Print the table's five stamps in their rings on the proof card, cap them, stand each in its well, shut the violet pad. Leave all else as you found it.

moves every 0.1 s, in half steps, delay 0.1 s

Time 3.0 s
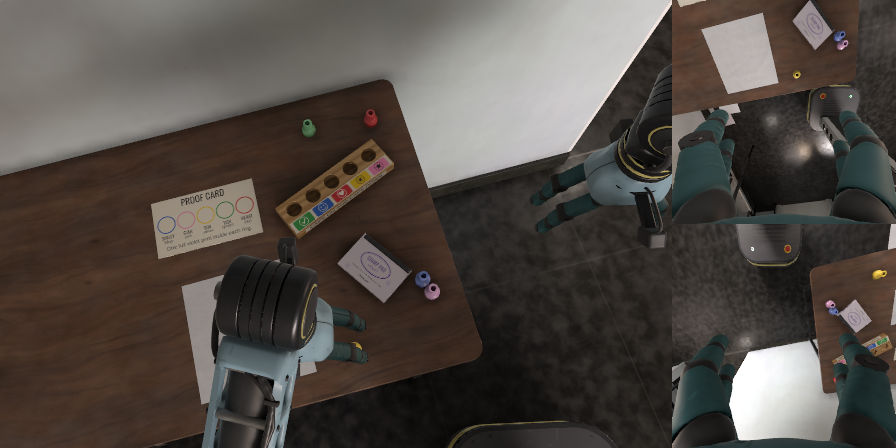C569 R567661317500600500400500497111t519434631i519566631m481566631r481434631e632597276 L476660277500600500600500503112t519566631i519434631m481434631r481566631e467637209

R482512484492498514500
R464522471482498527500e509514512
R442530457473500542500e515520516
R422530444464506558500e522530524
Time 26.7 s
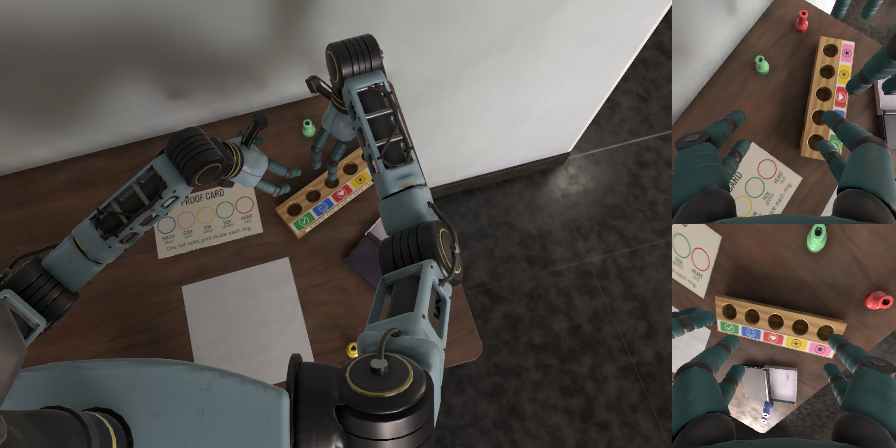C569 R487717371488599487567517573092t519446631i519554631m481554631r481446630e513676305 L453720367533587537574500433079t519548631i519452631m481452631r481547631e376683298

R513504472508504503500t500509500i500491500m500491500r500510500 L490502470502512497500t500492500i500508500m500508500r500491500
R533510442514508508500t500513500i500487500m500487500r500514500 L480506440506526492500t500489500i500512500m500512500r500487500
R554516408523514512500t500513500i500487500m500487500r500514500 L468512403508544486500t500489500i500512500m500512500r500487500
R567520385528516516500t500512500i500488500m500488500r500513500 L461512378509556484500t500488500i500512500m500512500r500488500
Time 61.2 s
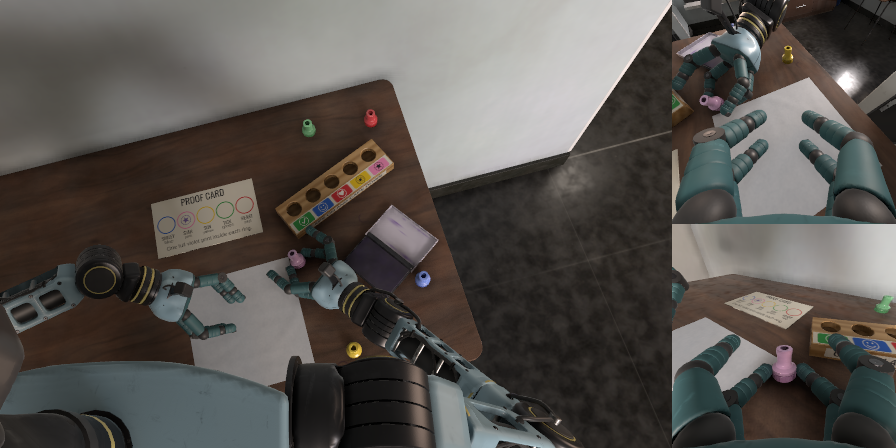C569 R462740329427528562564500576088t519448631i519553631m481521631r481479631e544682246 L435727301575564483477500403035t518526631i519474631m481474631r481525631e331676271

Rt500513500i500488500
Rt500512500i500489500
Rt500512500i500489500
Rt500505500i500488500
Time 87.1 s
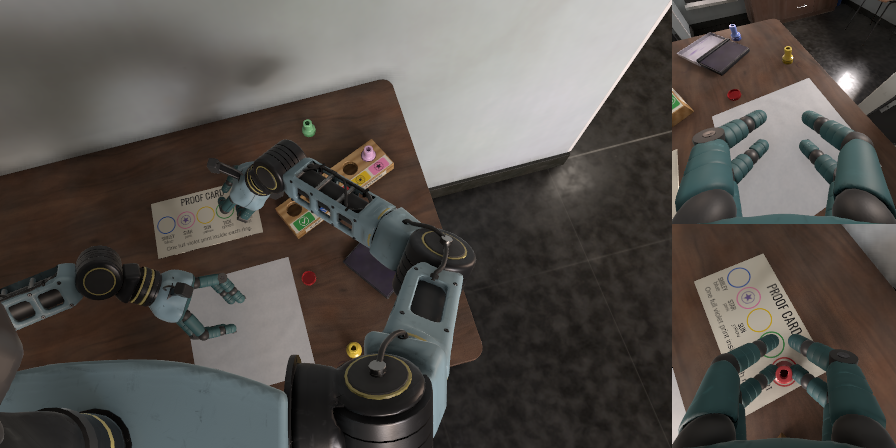C569 R431739360444582513522499597008t519487631i519512631m481513629r481487629e518677302 L435727301575564483478500403036t518526631i519474631m481475631r481526631e330674273

hold
hold
hold
hold
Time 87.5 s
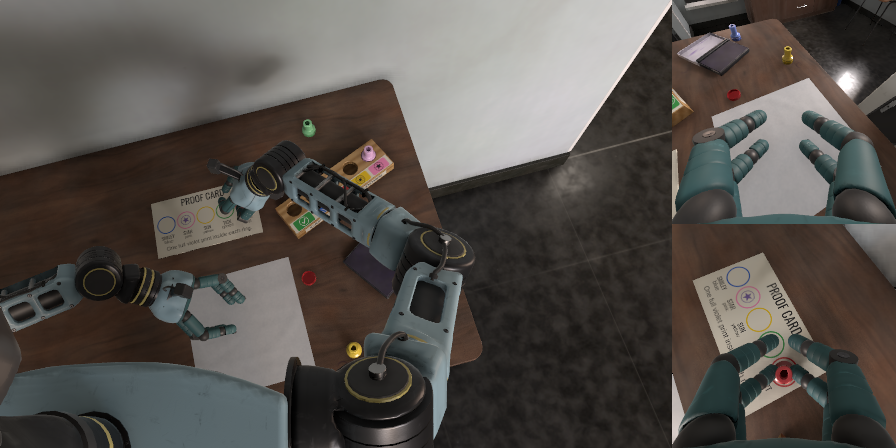C569 R431739360444582514523499597008t519487631i519512631m481513628r481487629e517677303 L435727301575564483478500403036t518526631i519474631m481475631r481526631e330674273

R501502498
R501494498
R501486498
R502476494
R514468475
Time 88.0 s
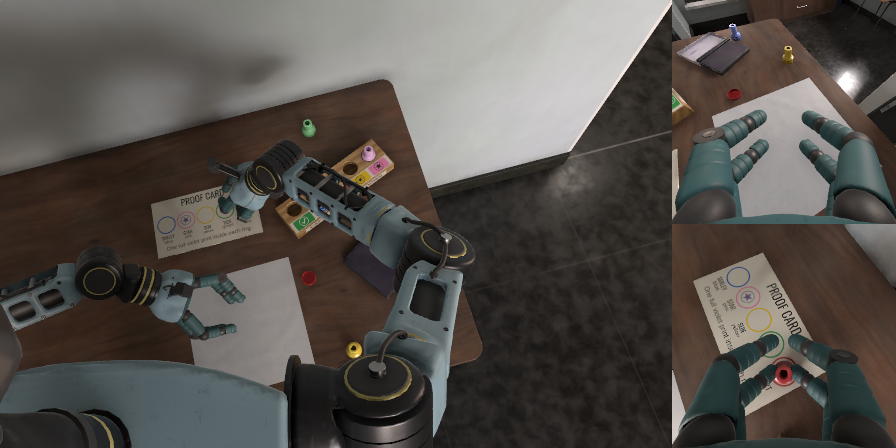C569 R431738360444582513523500597008t519487631i519512631m481513628r481486629e518677303 L435728301575564483478500403036t518526631i519474631m481475631r481526631e330674273

R529464452
R552476421
R567488398
R577500381
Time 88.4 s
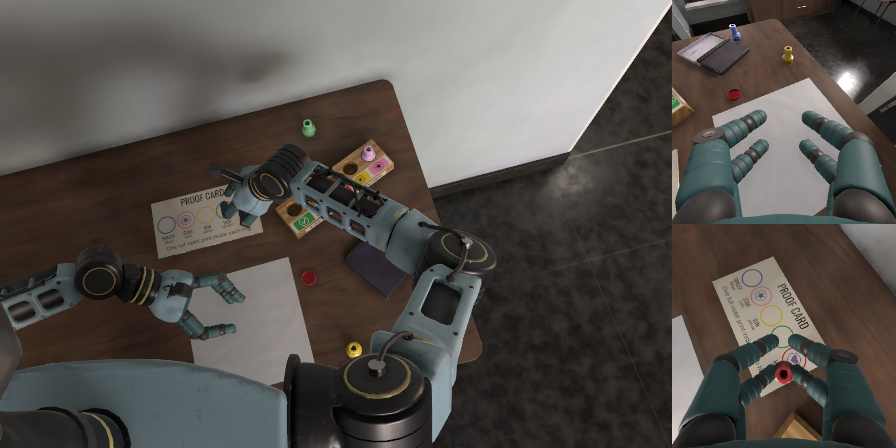C569 R435733354444582514523499597008t519487631i519512631m481513629r481486629e526676300 L435727301575564483478500403036t518526631i519474631m481475631r481526631e330674273

R580504377e598476426
R571506389
R561508403
R543510430
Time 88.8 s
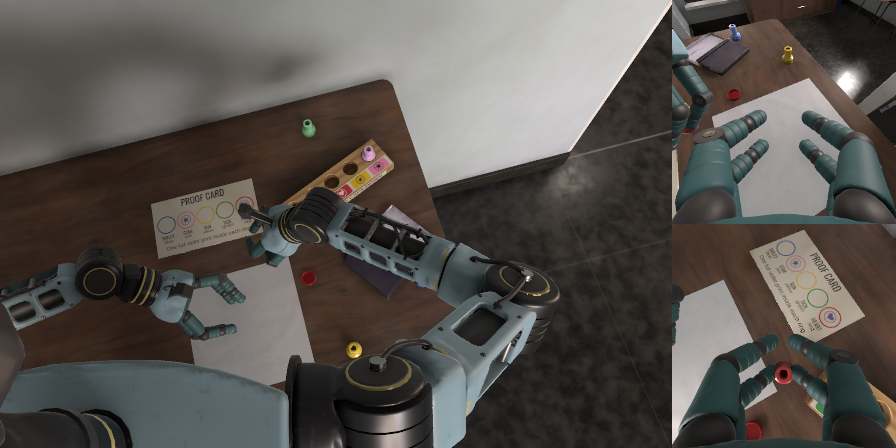C569 R449733334444582514523499597008t519487631i519512631m481513629r481486629e543673287 L435727301575564483478500403036t518526631i519474631m481475631r481526631e330674273

R529510452
R514506475
R507504488
hold
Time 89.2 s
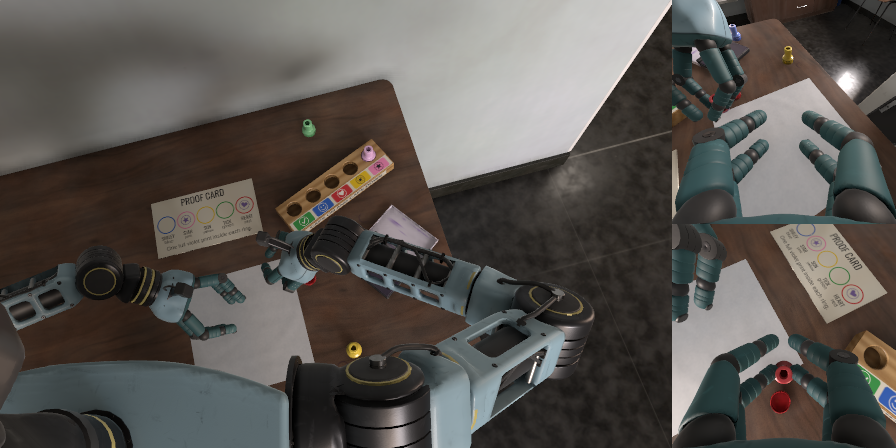C569 R455735325444582514523499597008t519487631i519512631m481513629r481486629e549669281 L435727301575564483478500403036t518526631i519474631m481475631r481526631e330674273

hold
hold
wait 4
R522498491
R544498485500500497500
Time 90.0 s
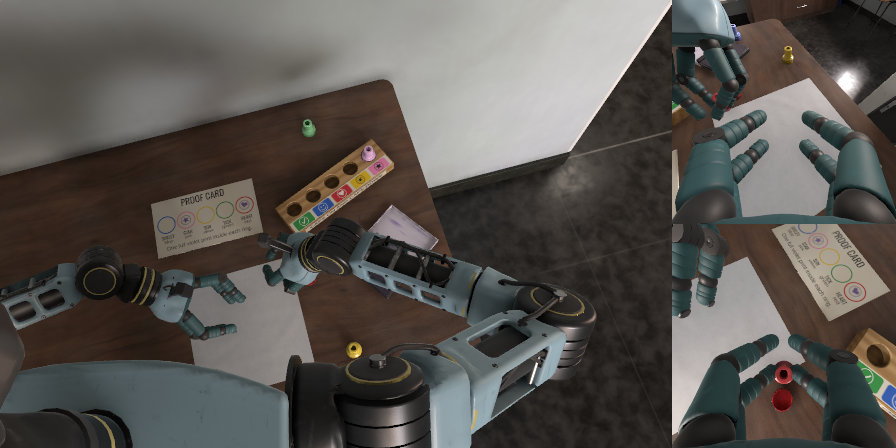C569 R455735324444582513522500597008t519487631i519512631m481513629r481486629e550669280 L435727301575564483478500403036t518526631i519474631m481475631r481526631e330674273

R550500483
R542506484
R524508491
R511510496
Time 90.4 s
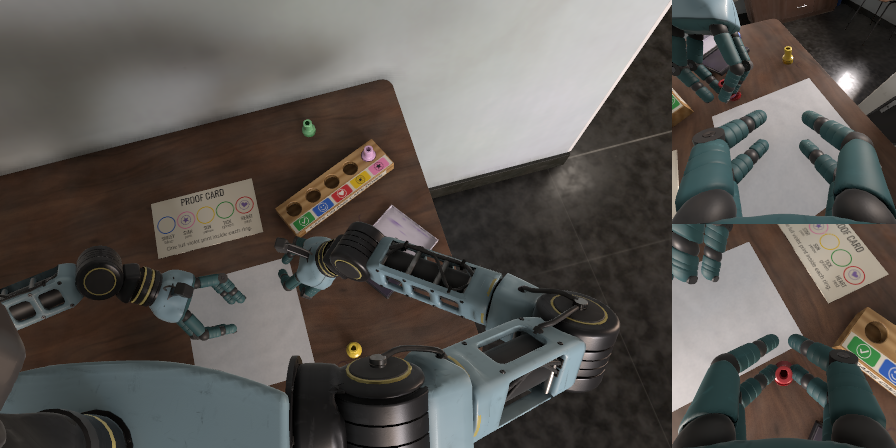C569 R463736322445582513523499597008t519487631i519512631m481513629r481486629e554665277 L435727301575564483478500403036t518526631i519474631m481475631r481526631e330674273

R504508498
R501508498
R500508497
R500510497
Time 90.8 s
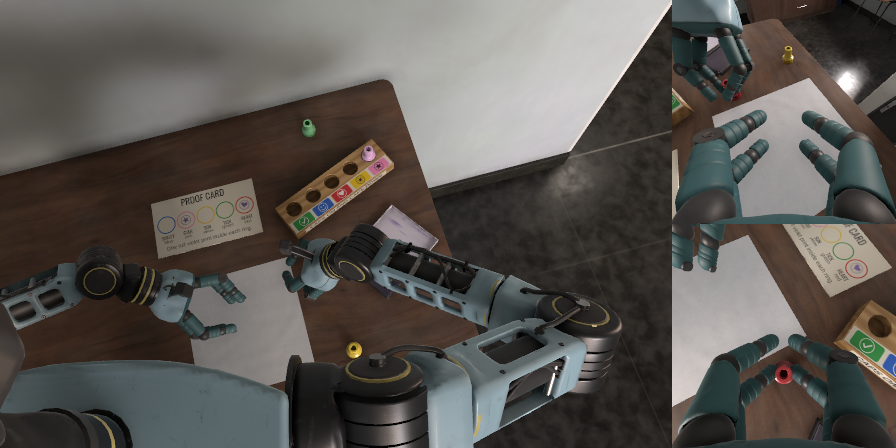C569 R464737322445582513522500597008t519487631i519512631m481513629r481486629e554665276 L435727301575564483478500403036t518526631i519474631m481475631r481526631e330674273

R500512497
R501514498
R501512498
R501514498
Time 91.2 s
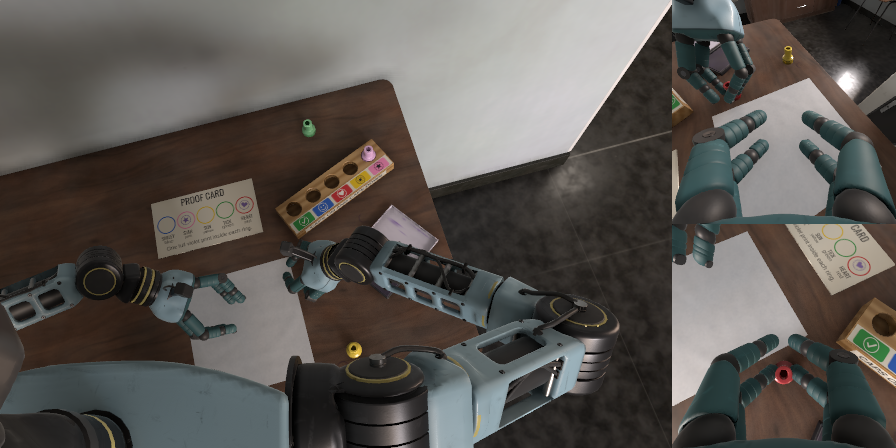C569 R464739322445582513523499597008t519487631i519512631m481513628r481486629e554665276 L435727301575564483478500403036t518526631i519474631m481475631r481526631e330674273

hold
hold
hold
R501502498
R498492499
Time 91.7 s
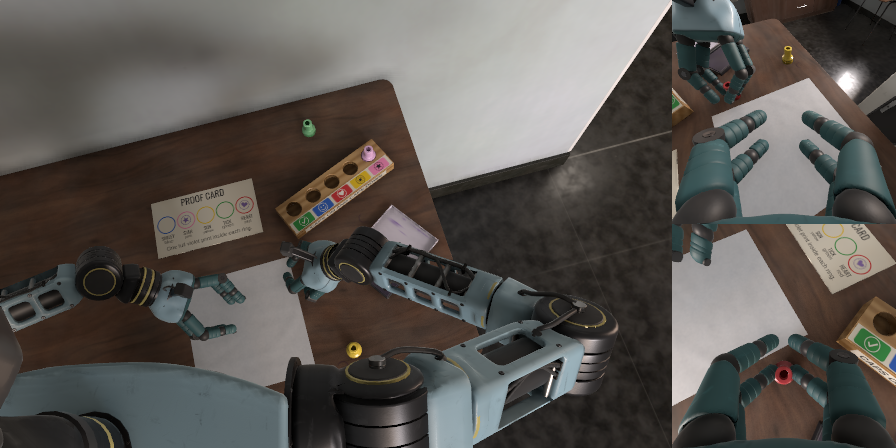C569 R464739322445582513523499597008t519487631i519512631m481513628r481486629e554666276 L435727301575564483478500403036t518526631i519474631m481475631r481526631e330674273

R498484499
R500472500
R501454506
R504438521
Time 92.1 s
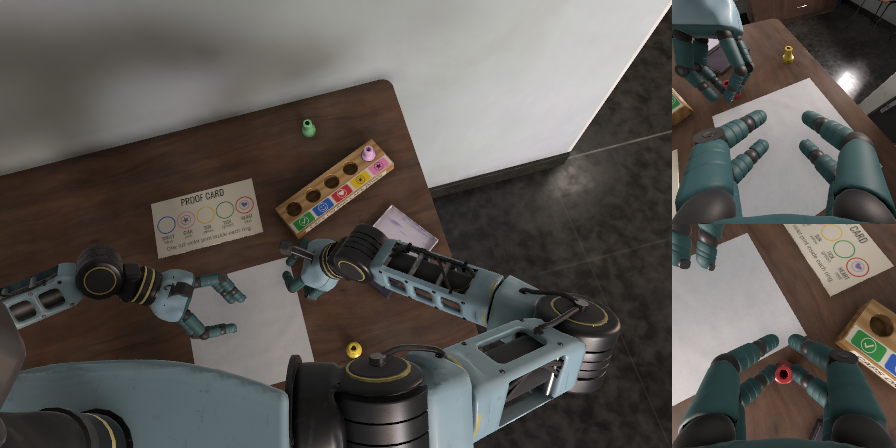C569 R464737322445583513523500597008t519487631i519512631m481513628r481486629e554665276 L435727301575564483478500403036t518526631i519474631m481475631r481526631e330674273

R514440555
R523450592
R530470620
R532484634e469506554
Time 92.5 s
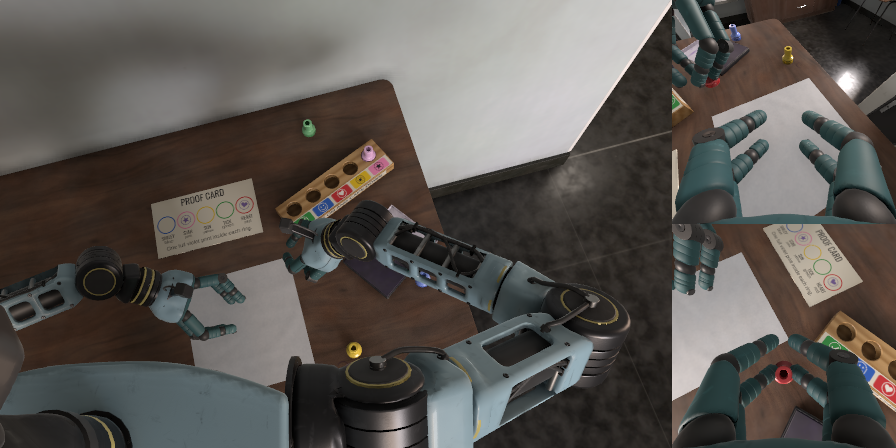C569 R466728330445583513523499597008t519487631i519512631m481513628r481486629e555662279 L435727301575564483478500403036t518526631i519474631m481475631r481526631e330674273

R533494635e461510558
R533496632e454512561
R529502617e454514555
R525506599
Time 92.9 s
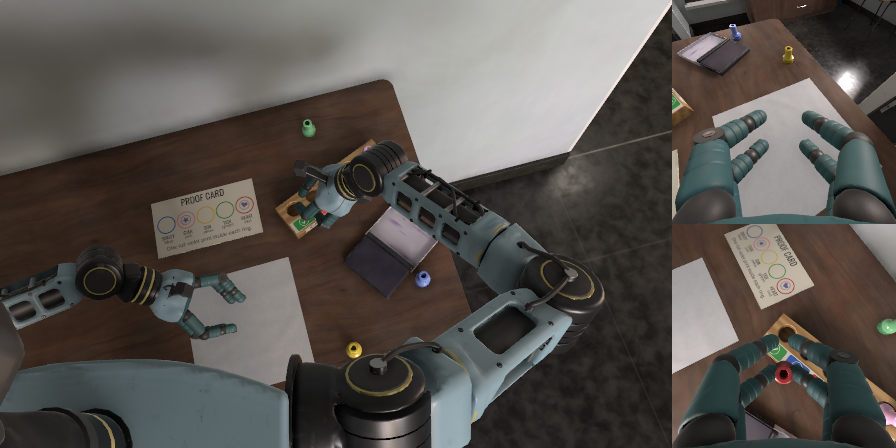C569 R471726353445582512522500598008t519487631i519512631m481513628r481486629e549663288 L435727301575564483478500403036t518526631i519474631m481475631r481526631e330674273

R518514569
R512516541
R506514519
hold
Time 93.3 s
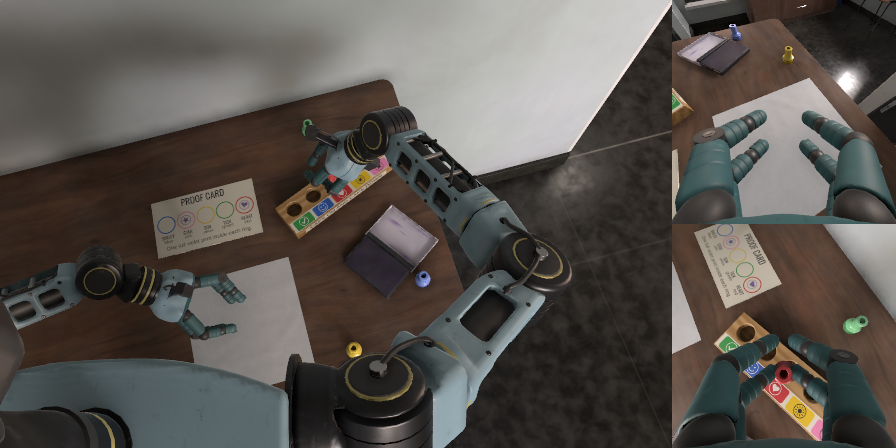C569 R475727368445582512522500598008t519487631i519512631m481513628r481486629e542665295 L435727301575564483478500403036t518526631i519474631m481475631r481526631e330674273

hold
hold
hold
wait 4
R501508498501500498500
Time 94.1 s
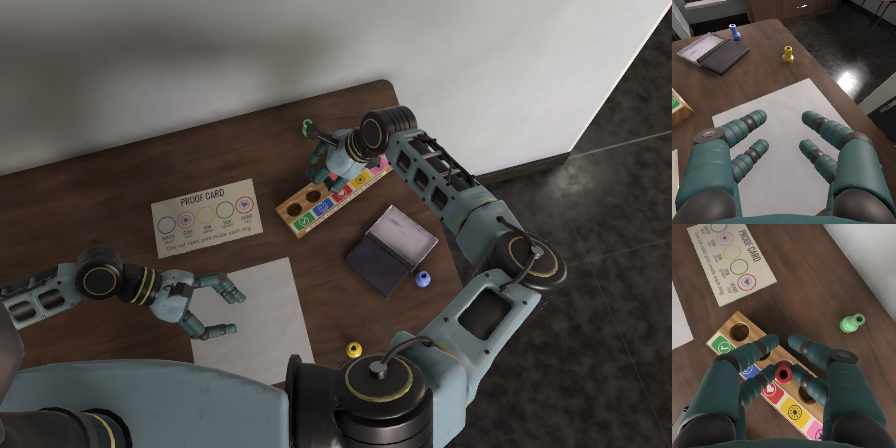C569 R475729369445582513523500597008t519487631i519512631m481513628r481486629e541666296 L435727301575564483478500403036t518526631i519474631m481475631r481526631e330674273

R501518498
R501522498
R498520499
R498518499
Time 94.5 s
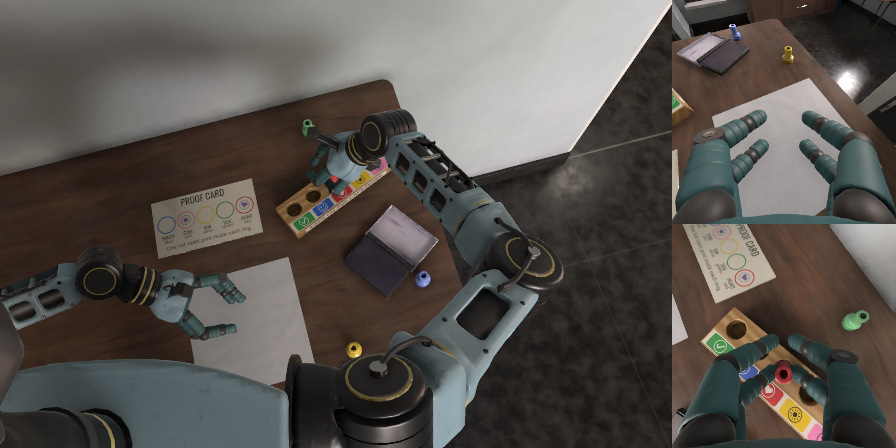C569 R475731369445583513523499597008t519487631i519512631m481513628r481486629e541666296 L435727301575564483478500403036t518526631i519474631m481475631r481526631e330674273

R498516499
R501516498
R501516498
R500510497
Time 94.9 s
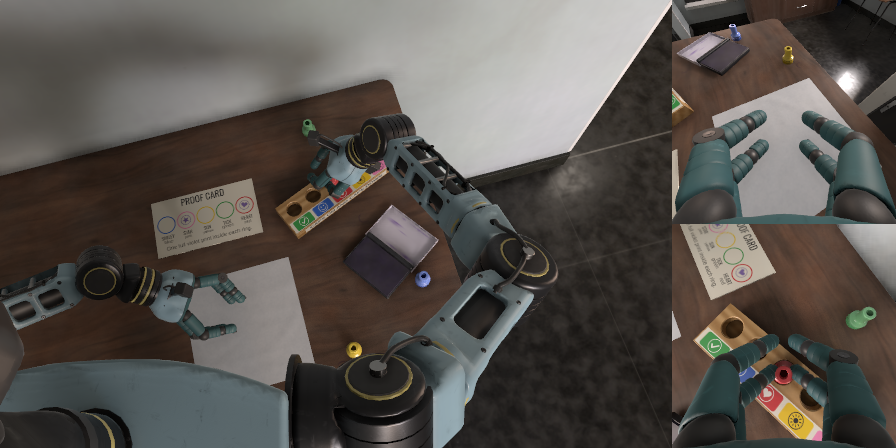C569 R475735369445583513522499597008t519487631i519512631m481513628r481486629e540668296 L435727301575564483478500403036t518526631i519474631m481475631r481526631e330674273

hold
hold
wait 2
Rm500492497r500509497
R501496498m500501500r500499500
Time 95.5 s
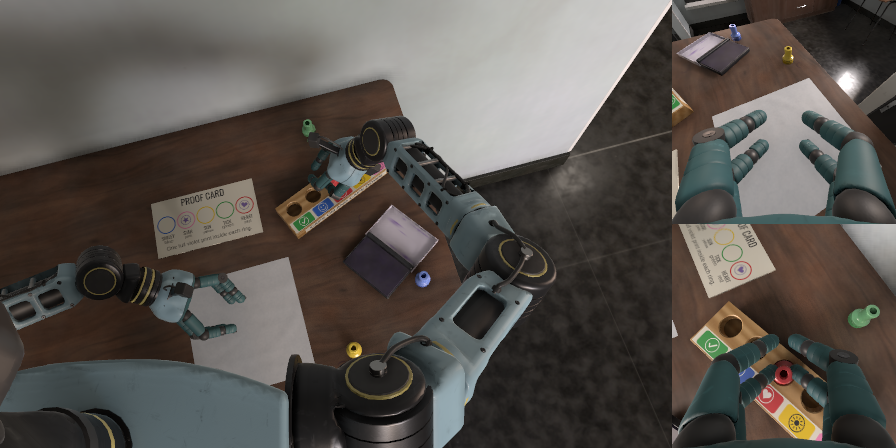C569 R475735369446583513523499597008t519487631i519512631m481513628r481486629e539668296 L435727301575564483478500403036t518526631i519474631m481475631r481526631e330674273

R501494498t500498500i500502500m500502500r500498500
R504488498t500495500i500505500m500504500r500496500
R511478496
R511468496502502501500t500496500i500504500
